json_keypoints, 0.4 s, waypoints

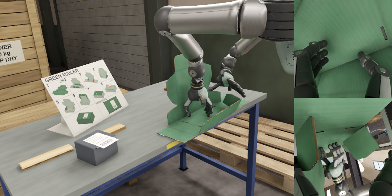R 517 -130 65, -39 74 -54, -92 -36 17, 126, tips 0 -102 125, 23 103 128, 0 102 129, -23 101 130. L 534 36 24, 15 -19 -97, 61 79 -6, 70, tips 0 44 146, 23 -43 146, 0 -43 146, -23 -43 147. Base. Camera -277 969 541, 75 -58 -33, -63 -77 -8
{"right": {"points": [564.0, -218.9, 130.0, 583.6, -103.6, 52.1, 449.7, -156.5, 77.2], "thumb": [0.0, -101.9, 125.0], "index": [23.0, 102.6, 128.4], "middle": [0.0, 102.0, 128.7], "ring": [-23.0, 100.8, 129.5]}, "left": {"points": [516.0, 59.5, 140.4, 561.0, 71.9, 21.2, 506.8, 0.8, 27.0], "thumb": [0.0, 44.4, 145.5], "index": [23.0, -43.1, 146.5], "middle": [0.0, -42.9, 146.3], "ring": [-23.0, -42.9, 146.7]}, "base": [0.0, 0.0, 0.000]}

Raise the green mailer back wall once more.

{"right": {"points": [549.1, -217.5, 123.8, 583.1, -105.9, 45.6, 446.8, -157.5, 48.7], "thumb": [0.0, -100.3, 126.4], "index": [23.0, 102.7, 128.3], "middle": [0.0, 102.5, 128.3], "ring": [-23.0, 102.3, 128.3]}, "left": {"points": [516.5, 62.0, 129.9, 557.5, 70.6, 9.1, 503.8, 0.9, 18.3], "thumb": [0.0, 43.3, 145.5], "index": [23.0, -43.5, 146.4], "middle": [0.0, -43.3, 146.3], "ring": [-23.0, -43.2, 146.8]}, "base": [0.1, 0.0, 0.000]}
